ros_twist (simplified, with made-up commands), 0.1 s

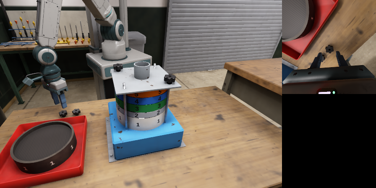R 253 -372 74, 0 0 -100, -91 -41 0, 47. Base. Camera 943 -386 461, -72 48 -50, 55 83 1

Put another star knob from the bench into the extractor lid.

twist: {linear: {x: -0.007, y: 0.001, z: -0.057}, angular: {x: -0.04, y: 0.01, z: 0.19}}
gripper: {position: 0.047}
cmd_vel: {linear: {x: 0.000, y: 0.000}, angular: {z: 0.00}}
